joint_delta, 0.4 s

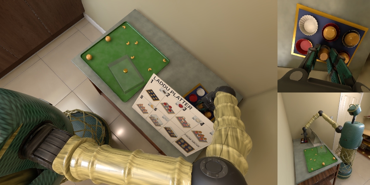R joints 159 52 -23 96 133 48 16, 569 -745 46, 0 0 -100, -46 -89 0, 32. Torso joints 600. Base. Camera 225 -447 930, 27 8 -96, 42 -91 4

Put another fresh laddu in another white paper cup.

R489503503503493487507496 B500500500
